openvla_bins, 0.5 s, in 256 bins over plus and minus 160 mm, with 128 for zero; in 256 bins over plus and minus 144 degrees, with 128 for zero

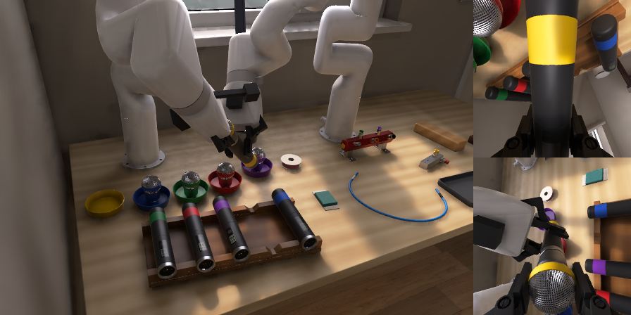R -32 -58 757, 32 31 89, 28 87 -40, 46. L 4 -25 856, -5 97 -22, 95 -2 -32, 34. Camera 585, 4 -85 -52

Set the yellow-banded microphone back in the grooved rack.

127 127 126 112 112 83 106 128 128 128 128 128 128 0
